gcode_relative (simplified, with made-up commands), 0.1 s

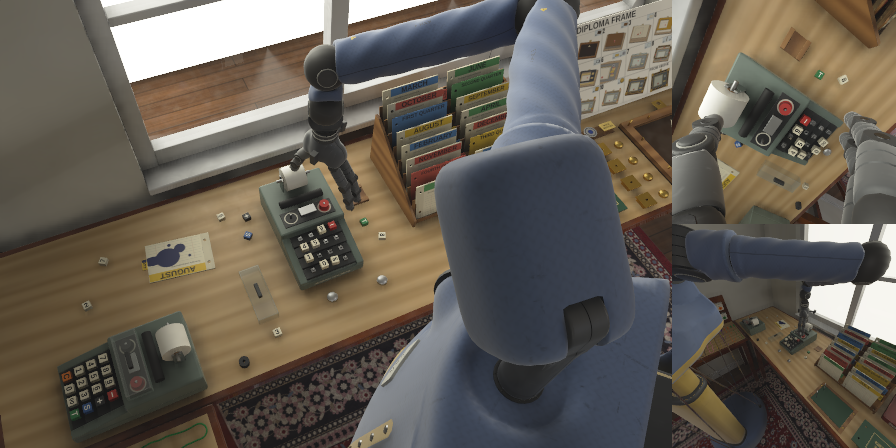R 516 -581 193, 0 0 -100, -99 17 0, 152, tips 0 -93 177, 15 90 179, -15 90 178. Base. Camera 140 209 1357, 21 -50 -84, -90 -44 3

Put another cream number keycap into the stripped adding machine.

G91 G1 X-0.4 Y0.4 Z0.0 A0.1 B0.1 C-0.5 S137.7
M100 (thumb) 0.0 4.2 0.0
M100 (index) 0.0 -3.8 -0.1
M100 (middle) 0.0 -3.7 -0.1
